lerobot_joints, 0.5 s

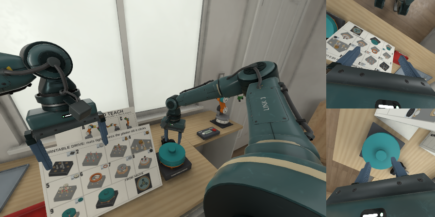R joints -37 122 15 96 115 -63 77, 435 -438 172, 0 0 -100, 89 45 0, 58. L joints 110 2 -82 78 -71 102 -100, 412 -65 356, 0 0 -100, 0 100 0, 110. Torso joints 391. Base. Camera 98 -62 573, 68 -62 -40, -67 -74 0
{"right_j1.pos": -37.4, "right_j2.pos": 122.4, "right_j3.pos": 14.9, "right_j4.pos": 95.8, "right_j5.pos": 115.4, "right_j6.pos": -63.0, "right_j7.pos": 77.4, "right_grip.pos": 52, "left_j1.pos": 110.4, "left_j2.pos": 1.9, "left_j3.pos": -82.4, "left_j4.pos": 78.2, "left_j5.pos": -71.4, "left_j6.pos": 101.8, "left_j7.pos": -100.3, "left_grip.pos": 100, "t1.pos": 390.6, "forward.pos": 0.0, "left.pos": 0.0, "turn_left.pos": 0.0}

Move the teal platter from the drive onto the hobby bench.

{"right_j1.pos": -38.8, "right_j2.pos": 122.5, "right_j3.pos": 14.7, "right_j4.pos": 95.6, "right_j5.pos": 115.4, "right_j6.pos": -61.3, "right_j7.pos": 80.5, "right_grip.pos": 52, "left_j1.pos": 110.4, "left_j2.pos": 1.9, "left_j3.pos": -82.4, "left_j4.pos": 78.1, "left_j5.pos": -71.4, "left_j6.pos": 101.8, "left_j7.pos": -100.4, "left_grip.pos": 100, "t1.pos": 390.6, "forward.pos": -0.1, "left.pos": 0.0, "turn_left.pos": 0.0}
